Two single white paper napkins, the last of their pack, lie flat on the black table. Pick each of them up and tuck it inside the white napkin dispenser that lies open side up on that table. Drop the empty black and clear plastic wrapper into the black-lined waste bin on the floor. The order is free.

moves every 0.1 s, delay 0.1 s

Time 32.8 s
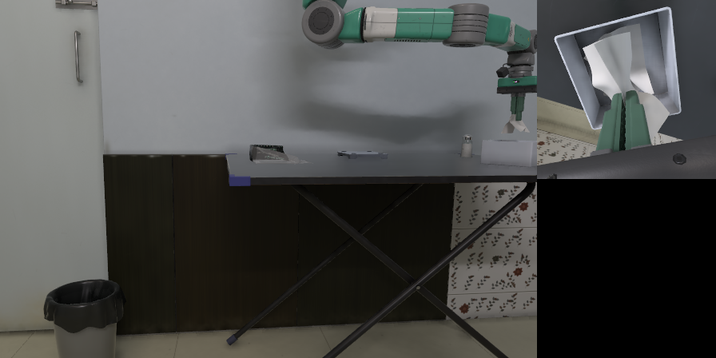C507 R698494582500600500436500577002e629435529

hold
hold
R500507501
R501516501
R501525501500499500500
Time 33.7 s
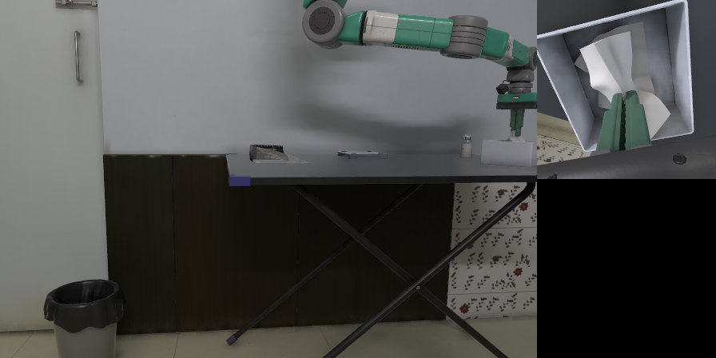C507 R698511583500600500436500577002e628445532

R500531500500500500500e499514506
R499525500
R500516500
R500508500
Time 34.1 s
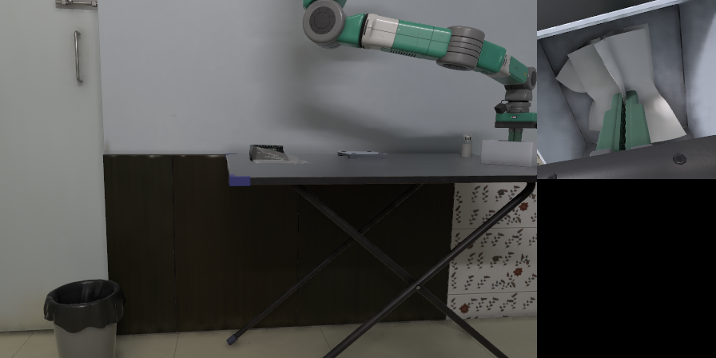C507 R698523583500600500436500577002e628450534

hold
hold
R501500500
hold
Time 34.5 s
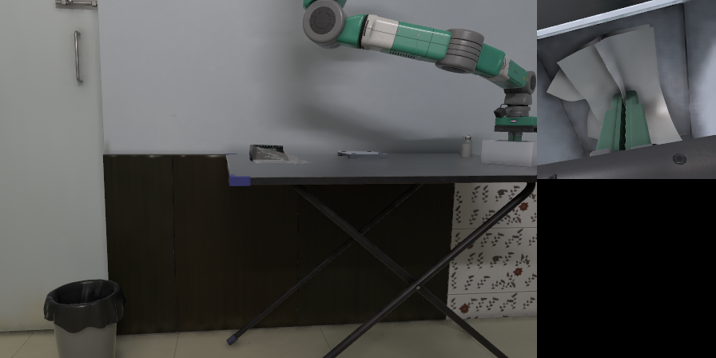C507 R698525583500600500436500577002e628450534

R500500500
hold
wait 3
R500499500500500500540
R500498500500500500540
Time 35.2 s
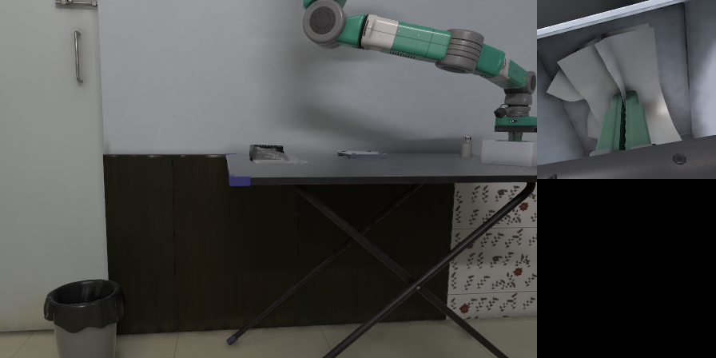C507 R698525583500600500436500577006e628450534

R500497500500500500540
R500495500500500500532
R500489500
R500481500
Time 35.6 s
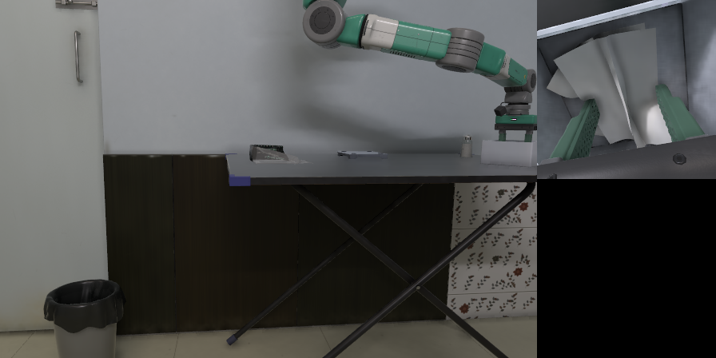C507 R698522583500600500436500577060e628449534

R500469500
R499460499e502478492
R495460496500498500500
R489465494499494500500
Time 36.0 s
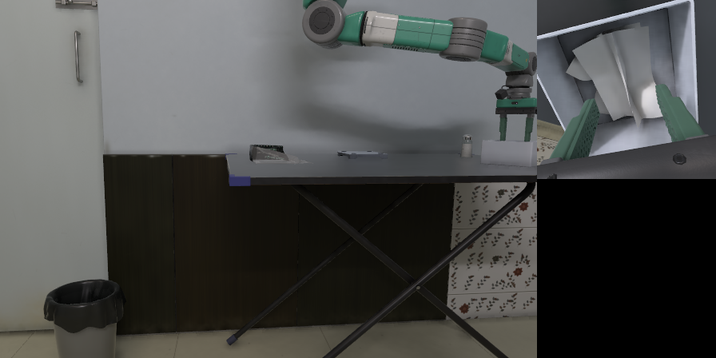C507 R697506582501600500435500576060e628441529

R487478492500489501500
R488490493500485501500
R487496493500482501500
R486499492500482501500e493497484
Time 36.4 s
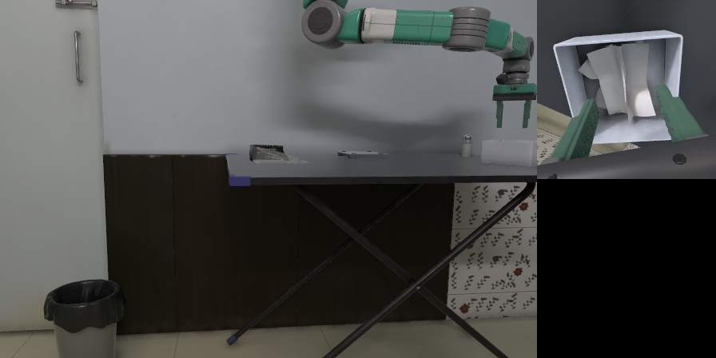C507 R692500579500600500420500561060e626439522

R484500490500482500500
R483501489500482500500
R482502489500482501500
R483502490500482501500
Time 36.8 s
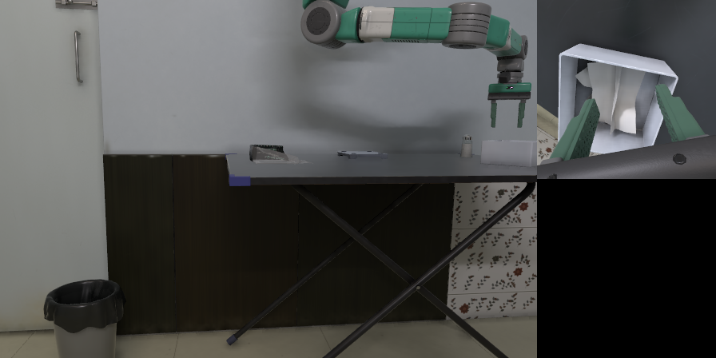C507 R684500574500600500407500537060e622439514

R483502490500482500500
R483502490500482500500e490497483
R484501490500483501500
R486500491500485501500
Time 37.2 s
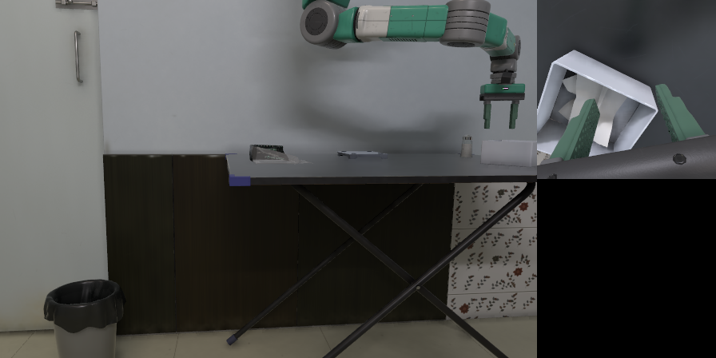C507 R677501570500600500401500511060e618438507

R489501494500489500500
R492501496500492500500
hold
hold
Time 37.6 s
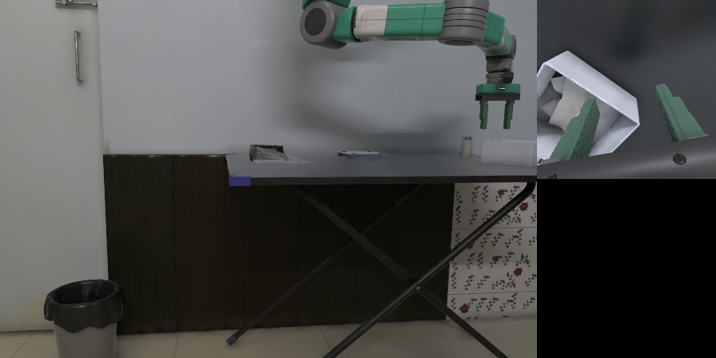C507 R674501568500600500400500498060e615438504

R500500500
hold
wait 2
B498500500
B493500501
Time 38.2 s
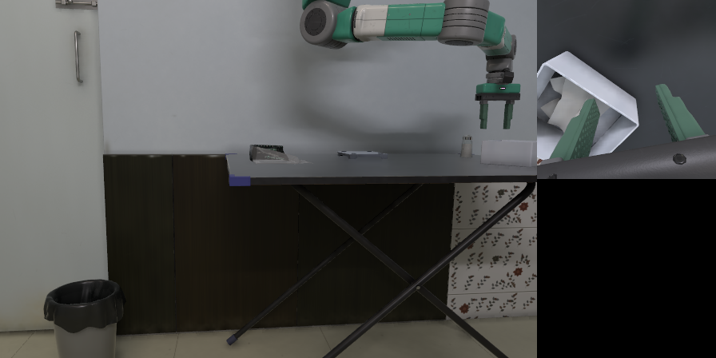C507 R674501568500600500400500498060e615439504

B486500502
B479499504
B472499505
B466499506
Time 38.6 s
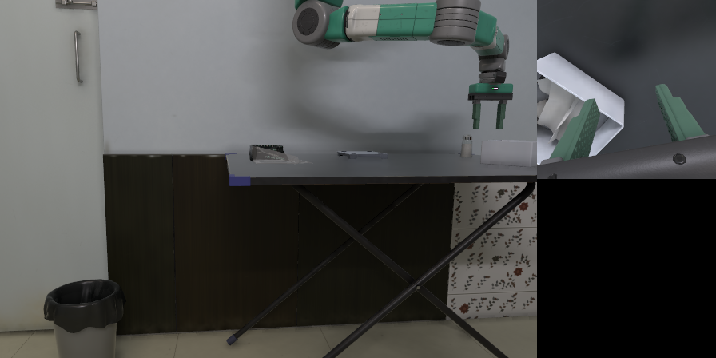C507 R665501568500600500400500497060e607439504

B460499507
B454500508
B449500509
B444499510
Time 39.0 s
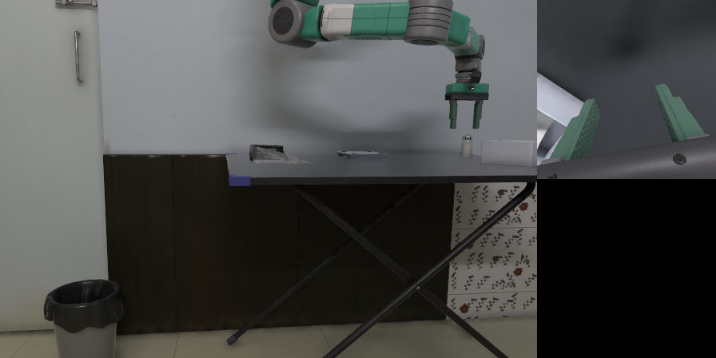C507 R645501570500600500400500495060e589439504

B440500510
B436501511
B432501512
B430502512
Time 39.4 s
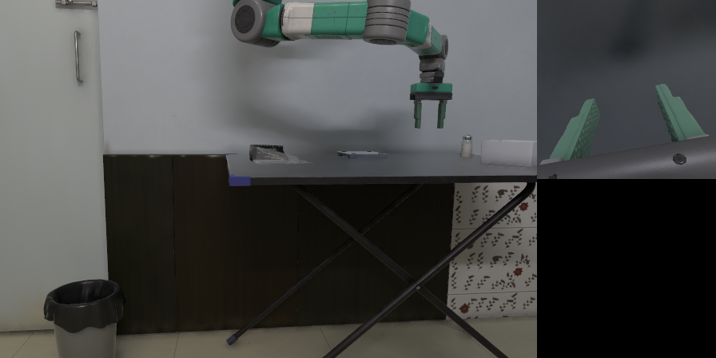C507 R617501571500600500400500492060e563439503

B429503512
B429503513
B429504513
B430505512
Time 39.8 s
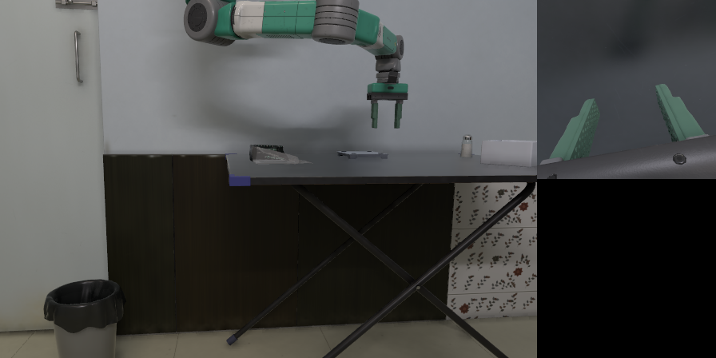C507 R585501573500600500401500488060e534439503

B430505512
B431505512
B434506511
B439507511
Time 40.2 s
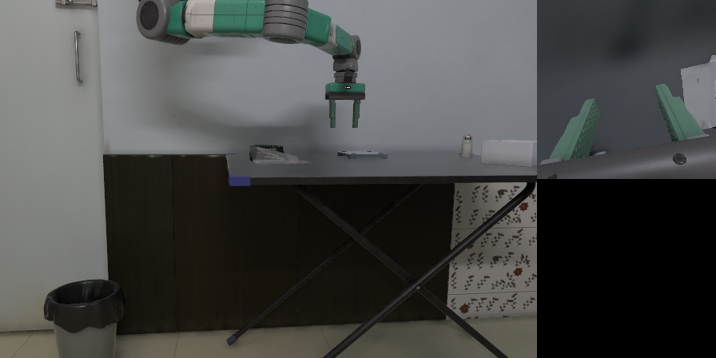C507 R553501574500600500401500484060e505439503

B442507510
B446506509
B452506508
B457506508
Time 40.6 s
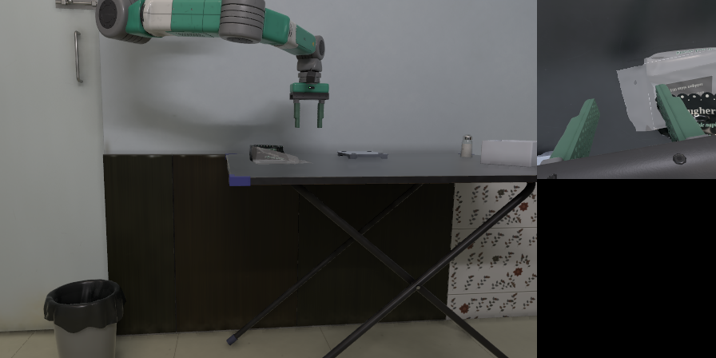C507 R529501575500600500402500481060e483439502

B463505507
B470504506
B476504504
B483503503
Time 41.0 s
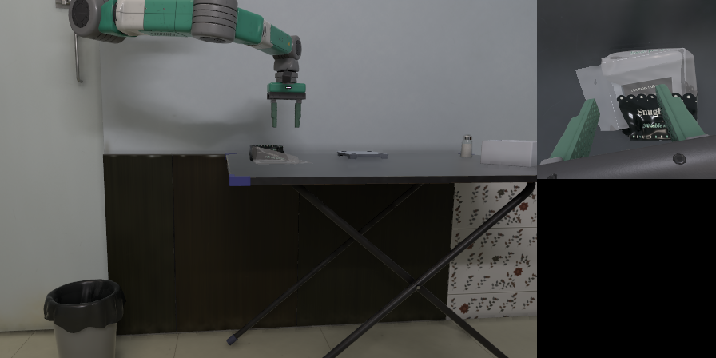C507 R514501576500600500402500480060e469439502

B489501502
hold
hold
hold
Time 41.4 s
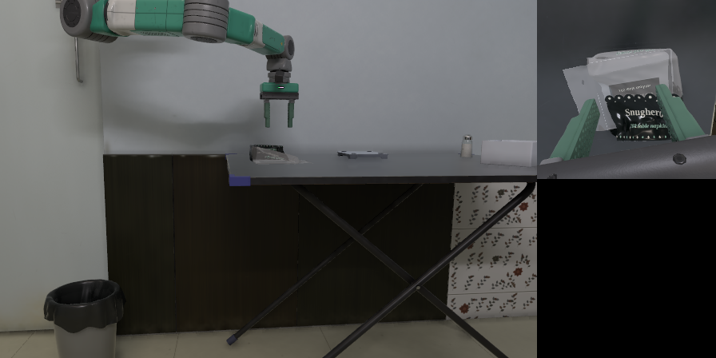C507 R512501576500600500402500479060e467439502

hold
hold
hold
R500501501500500500530
